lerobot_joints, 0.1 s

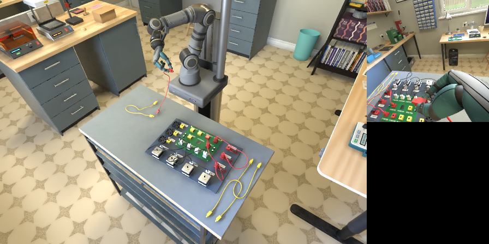R joints 34 -28 20 118 59 72 -1, 372 129 1174, -10 78 -61, 98 -4 -21, 3, tips 14 29 104, 13 50 105, 5 38 53. Torso joints 507. Base. Camera 1003 756 1758, -51 -45 -73, -62 78 -5
{"j1.pos": 34.4, "j2.pos": -28.5, "j3.pos": 19.6, "j4.pos": 117.9, "j5.pos": 58.8, "j6.pos": 71.7, "j7.pos": -0.6, "grip.pos": 3, "thumb_x.pos": 13.6, "thumb_y.pos": 28.9, "thumb_z.pos": 104.4, "index_x.pos": 13.5, "index_y.pos": 50.1, "index_z.pos": 105.1, "middle_x.pos": 5.5, "middle_y.pos": 38.2, "middle_z.pos": 52.6, "t1.pos": 506.7, "forward.pos": 0.0, "left.pos": 0.0, "turn_left.pos": 0.0}

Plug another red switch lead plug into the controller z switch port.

{"j1.pos": 33.3, "j2.pos": -29.1, "j3.pos": 20.7, "j4.pos": 121.9, "j5.pos": 60.0, "j6.pos": 68.3, "j7.pos": -2.6, "grip.pos": 0, "thumb_x.pos": 15.5, "thumb_y.pos": 48.2, "thumb_z.pos": 97.0, "index_x.pos": 16.1, "index_y.pos": 31.2, "index_z.pos": 97.1, "middle_x.pos": 5.4, "middle_y.pos": 38.2, "middle_z.pos": 52.6, "t1.pos": 506.7, "forward.pos": 0.0, "left.pos": -0.1, "turn_left.pos": 0.0}
